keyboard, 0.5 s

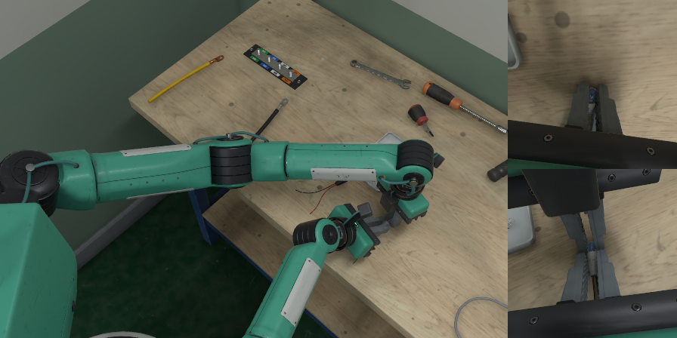R 181 1207 636, 71 57 41, 50 0 -87, 11. L 210 1209 652, -10 99 -4, 48 1 -88, 9. Camera 1225, -7 83 55, 100 8 0

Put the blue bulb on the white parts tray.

R> r1 s1 x11 L> d13 r1 w8 x8
